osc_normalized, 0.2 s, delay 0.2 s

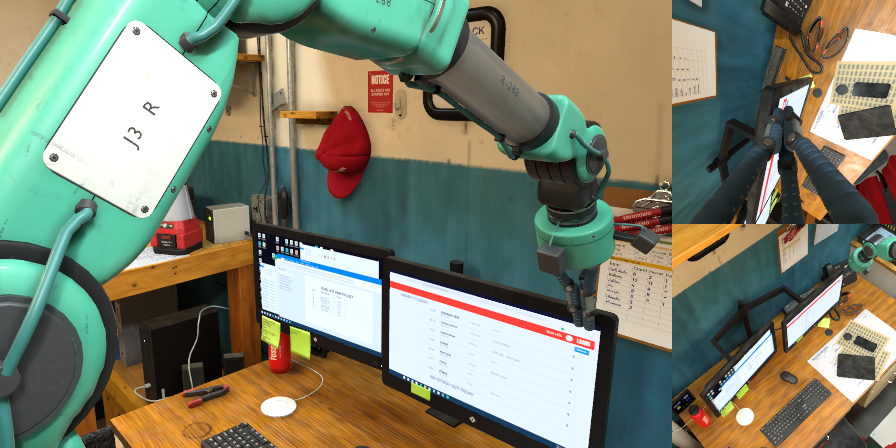R 842 -2 1260, 42 2 -91, -49 -84 -24, 2. Camera 38 -344 1599, 63 74 -23, 76 -65 -1

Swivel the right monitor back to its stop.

[0.000, 0.000, 0.000, -0.002, -0.006, -0.002, 1.00]
